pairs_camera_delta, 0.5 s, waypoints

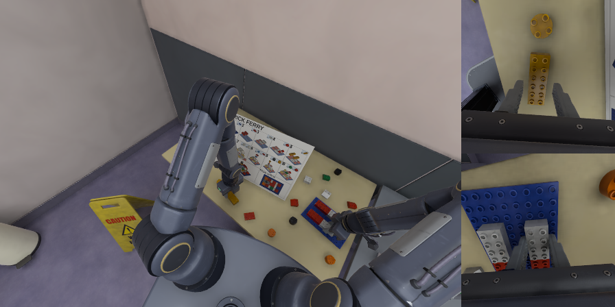R 424 320 760, -13 47 87, -74 54 -40, 31. L -1 184 834, 0 60 80, 80 -49 36, 46. Base. Camera 828, 0 -59 -81

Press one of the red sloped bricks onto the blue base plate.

R: position x=-1 y=+0 z=-1 rotation rx=-0.2 ry=+0.1 rz=+0.0 grip=+10 | L: position x=+0 y=+0 z=+0 | base forward=+0 left=+0 turn_left=+0.0
